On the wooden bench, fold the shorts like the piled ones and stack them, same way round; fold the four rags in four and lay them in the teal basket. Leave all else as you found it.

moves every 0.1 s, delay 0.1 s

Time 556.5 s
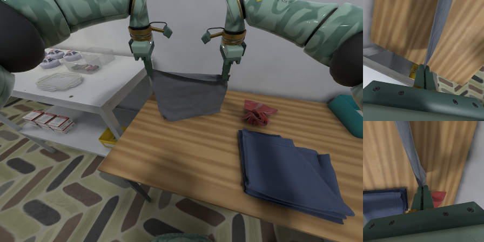C547 R541559367508599510503490599003e574517300 L466557369500599511497511401002e435510299 E500547

R500481488 L499481488
R500482487499500500500 L499482487499500500500
R500482487498500500500 L499483487498500500500
R500486489 L499486488
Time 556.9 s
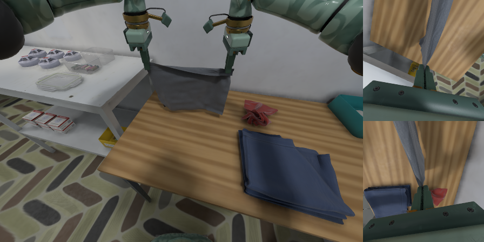C547 R541551362508599508504492600003e575512298 L466549365500600509497509400002e433505297 E500547

R499490491499500500500 L499490491
L500494495
R500498498 L500498498
hold
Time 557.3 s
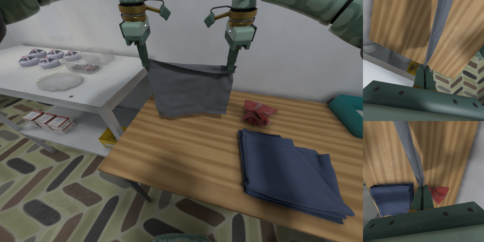C547 R541548359507600506504493600003e576509296 L466546362501600507497507400002e431502295 E500547

hold
hold
hold
hold
